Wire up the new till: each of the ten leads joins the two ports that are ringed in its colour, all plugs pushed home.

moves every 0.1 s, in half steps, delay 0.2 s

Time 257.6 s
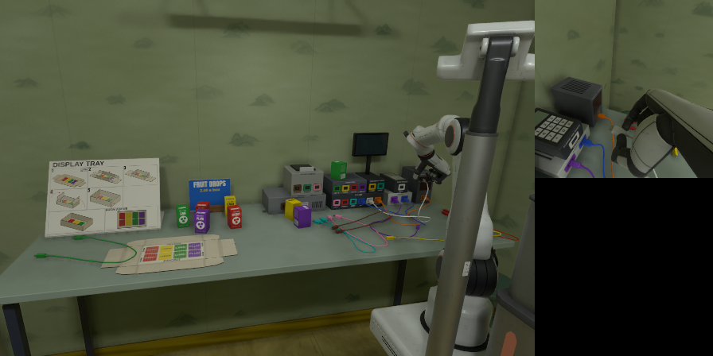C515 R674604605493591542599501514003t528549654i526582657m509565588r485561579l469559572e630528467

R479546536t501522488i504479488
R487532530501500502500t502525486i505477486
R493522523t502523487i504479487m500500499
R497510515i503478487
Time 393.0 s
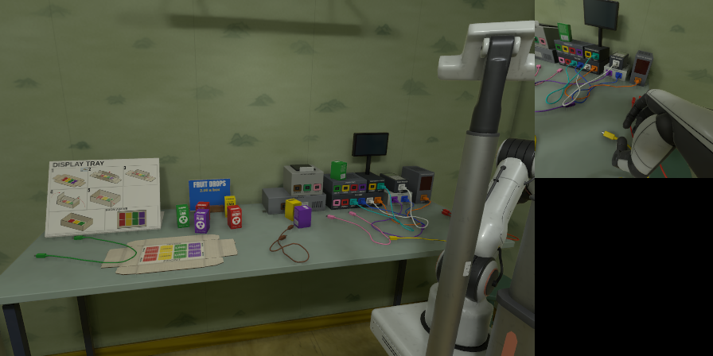C515 R713630557457590497483495598009t525545655i525589656m509561605r486557594l469556585e671542469

hold
hold
hold
hold
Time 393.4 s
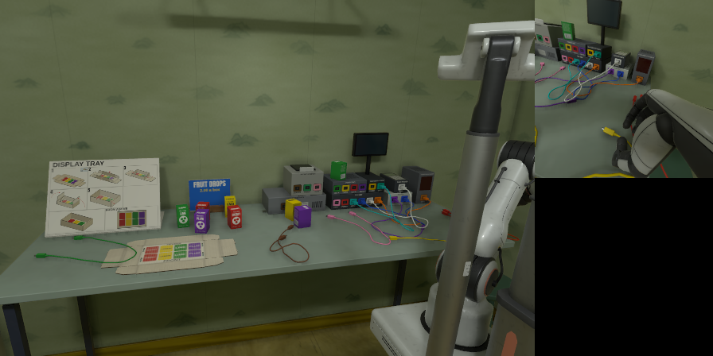C515 R713631557457590497482495598009t525545655i525589656m509561605r486557594l469556585e672543470

R497498500
hold
R497498500
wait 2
R481506502500504500500
R465514507500508500500
R462524506499508498500
R472532503499506498500
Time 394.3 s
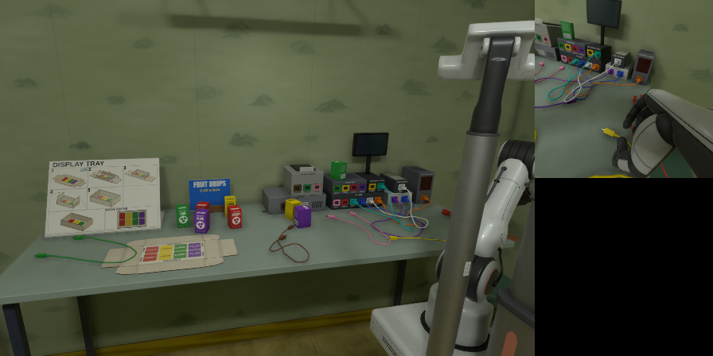C515 R712632557457590497483495598009t525545655i525589656m509561605r486557594l469556585e671543470

R486534501
R494528499
R499516498
hold
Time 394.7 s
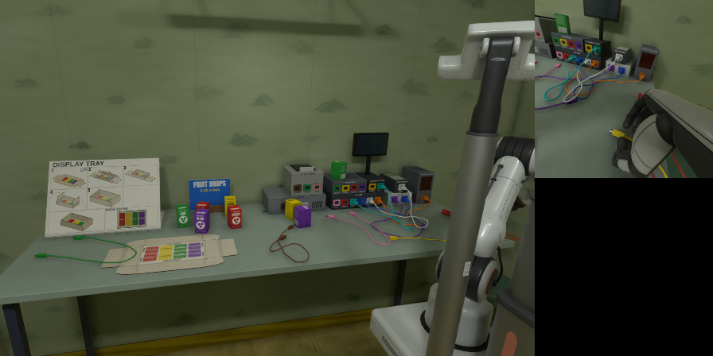C515 R706639558457590498487496599009t525545655i525589656m509561605r486557594l469556585e668541470

Rt499499501
hold
Rt498502501i500497500
Rt498504500i500495500
R497504500t499504500
Ri500495500
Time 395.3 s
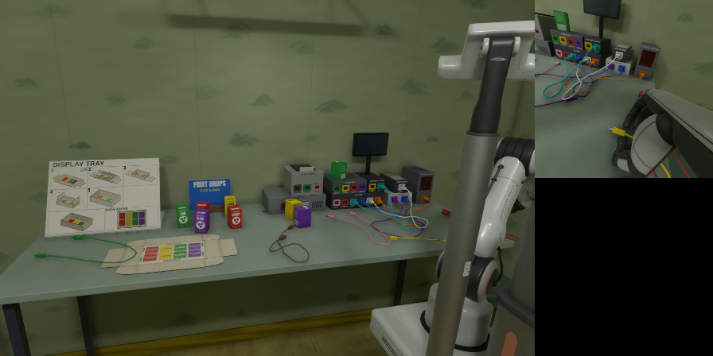C515 R706640558457590498487496599008t526545654i525589657m509561605r486557594l469556585e669541470

Rt499502501i501495500
R499504498i501495500
Rt499502501i500498500
Rt499502499i500495497m500501499r500500499l501500499
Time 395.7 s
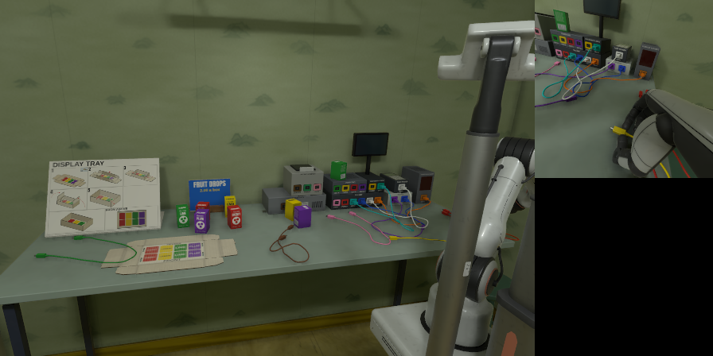C515 R706640558457590498487496599002t525549654i525584657m509561605r486557594l469556585e669541470

Rt500512494i502486492m500500496r500501496l501500496
Rt502521489i505478486m500499495r500500496
Rt502523489i505478486m500500495r500500496l501501496
Rt503523490i505477486m500500495r500500496l501501496
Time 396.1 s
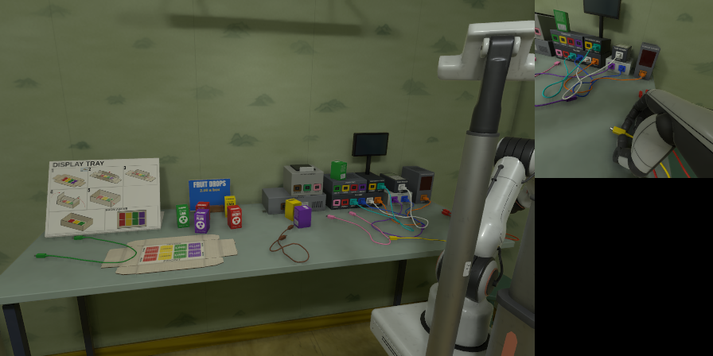C515 R706641558457590498487496599000t526551653i526580656m509562604r486557592l470556584e669541470

Rm500500495r500500496
Ri505476485m500500496r500501496l500501497
Rt503522489m500500496r500501496l500501497
Rm500500496r500501496l500501497
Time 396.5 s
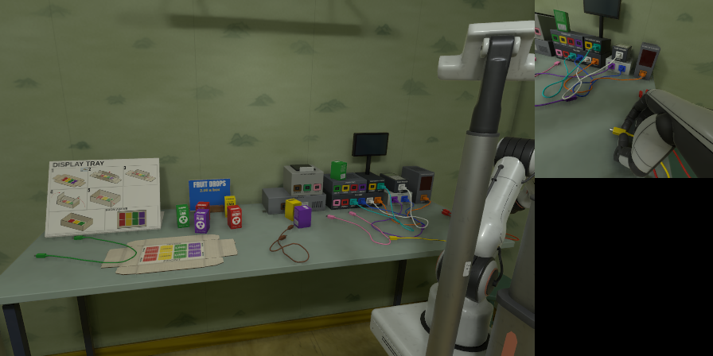C515 R706641558457590498487496599000t525552652i526580656m509561597r486557587l470557578e669541470

Rm500500496r499501496l500501497
hold
Rm500502498r499502498l500501498
R499498498
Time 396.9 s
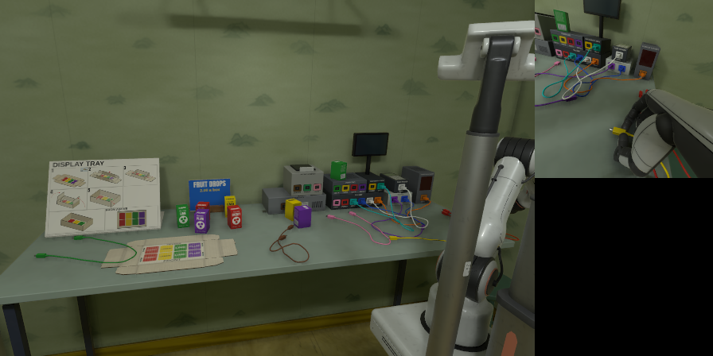C515 R706641558457590498487496599000t525552652i526580657m509561592r486558582l469558575e669541470

R498480501500504500500
R500454503500508500500t503520490i504478485m500501499r500502498l500500499
R499430506497518500500t503516493i504481489m500501498l500501499
R500420510494528499500t503513495i503484491
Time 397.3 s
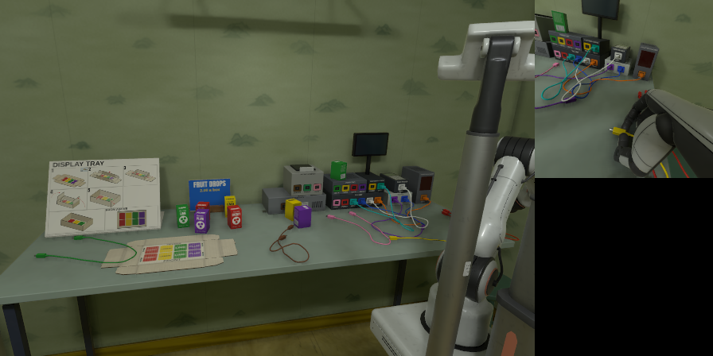C515 R706638559457590499489496599000t525553652i526580657m509563590r485560580l469559573e668541470

R497422515494534499500t502511496i503486492
R493432520494534499500t502514494i503484490
R487446530497534500500t502516493i501481488
R483458538500534500500t503519491i504479487m500500501
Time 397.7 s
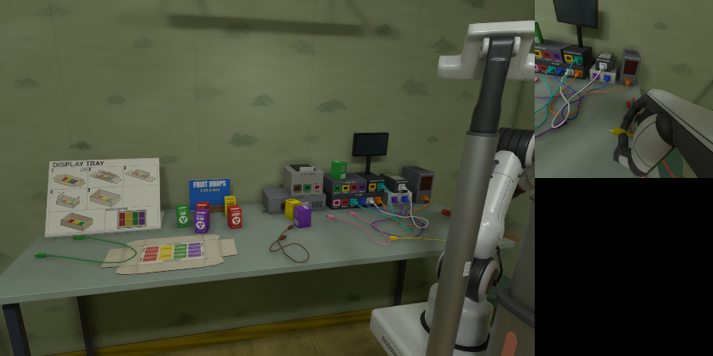C515 R706622562457590505511500599000t525552653i528580657m509564588r486561579l468560572e660534464

R480466540502536499500t503521489i505477485l501499500
R479466541500536497500t503522489i503476484
R477466543502536499500
R477468543502536499500
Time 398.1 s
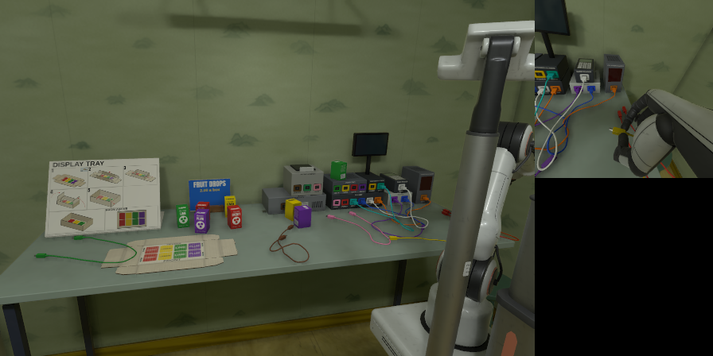C515 R703614571460590515536501593000t525553653i527580657m509564589r486561579l468560572e651529460

R477468543499536498500
R476468544499536498500
R474470542500536497500
R469472539502534499500
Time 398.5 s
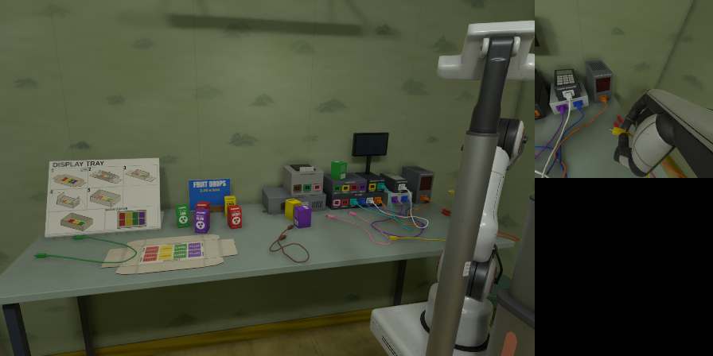C515 R699607581465591524560502580000t525553653i526580657m509564589r486561579l469559572e643527457

R457478533502532499500
R449484526500530497500
R443488524499528498500
R441488522500528500500
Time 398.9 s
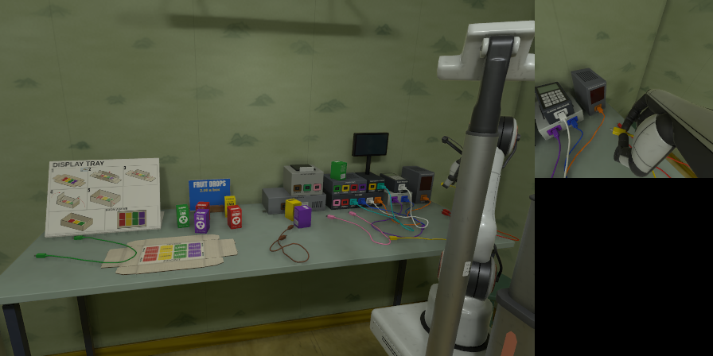C515 R692602589473591532578501563000t525553653i526580657m509564589r486561579l469559572e637525456

R440490523500530500500
R434490525500532500500
R428490527500534500500
R417494526500532497500
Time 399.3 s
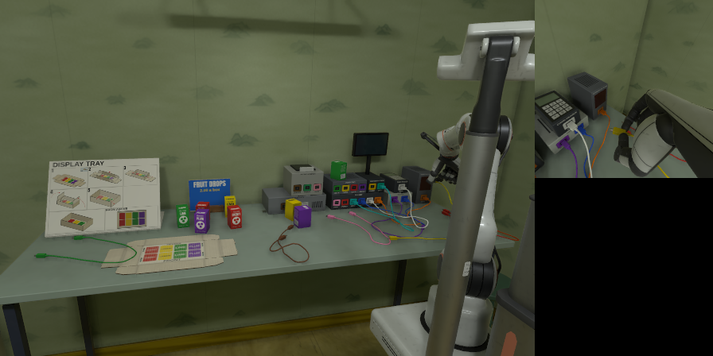C515 R680599595481591537590500544000t525553653i526580657m509564589r486561579l469559572e632524455

R410500523501530494500
R404512515502522493500
R403526508503512490500
R403532501503508488500
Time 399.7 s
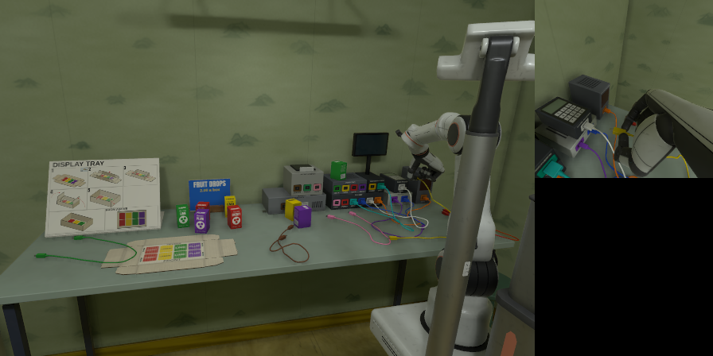C515 R662599600494591542598497522000t525553653i526580657m509564589r486561579l469559572e628525459

R403534501503506488500
R408534505502504489500
R416534506503504490500
R435534514502504493500t505522489
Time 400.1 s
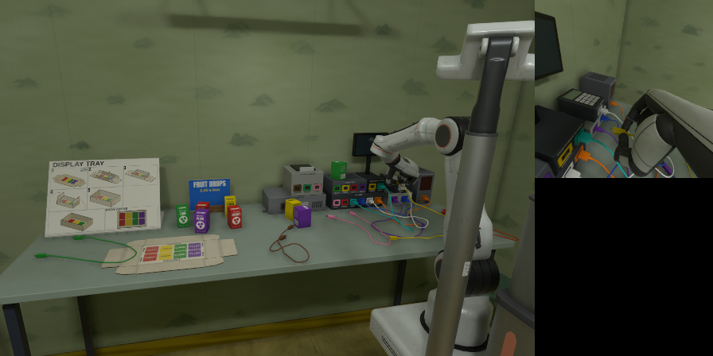C515 R641605601505589544598486516000t525553653i526580657m509564589r486561579l469559572e622526463

R454534522502502496500
R475532527
R489524521
R497510512
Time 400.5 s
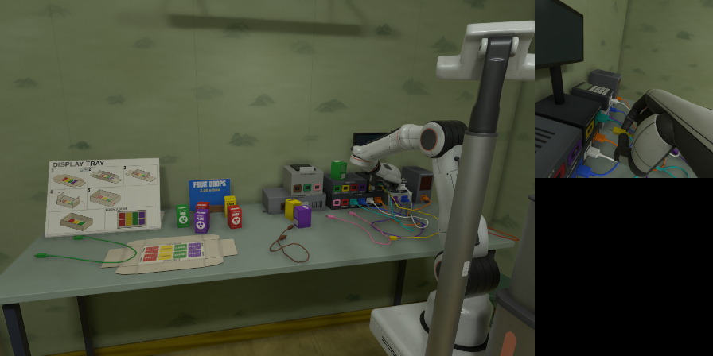C515 R629613605512588546597480513000t525553653i526580657m509564589r486561579l469559572e616530471

R500500507t505521490i505477485
R501498504500500500500t504517493i504481488m500500498l500501499
R500500503t504512495i503485490m500501497r499502498l500501498
Rt503508497i502489493l500501499
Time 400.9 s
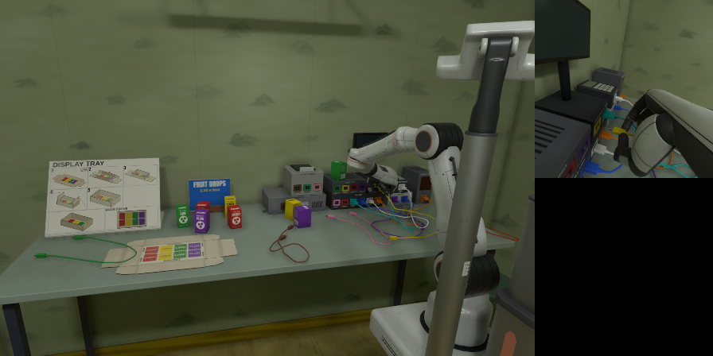C515 R628615608511588546597481513000t525552653i526580657m509564589r486561579l469559572e615532476

Rm500500501r500500499
Rr500499501l501499501
hold
hold
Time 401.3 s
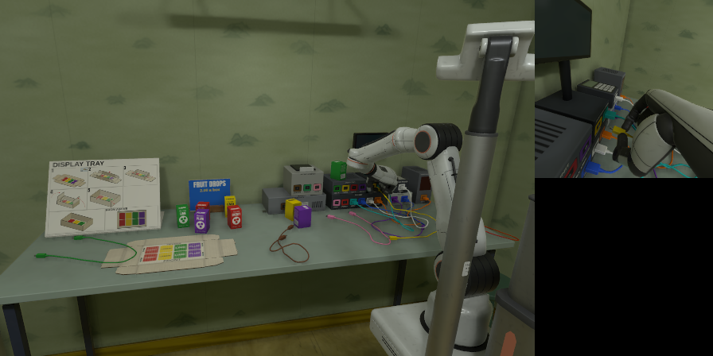C515 R627615609512588546597481513000t527552653i526580657m509565587r485562578l468561570e615532476

hold
R503498498
hold
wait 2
R500502510496494491500
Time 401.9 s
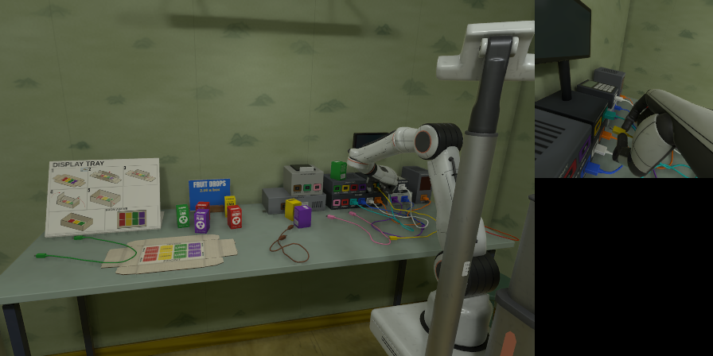C515 R628615609512588546597481513000t527552653i526580657m509565588r485561579l468559571e615532476

R499504521492490483500
R498504524495492486500t501510497i503488493l501500501
R499500518
R498496514t500509497i502489493
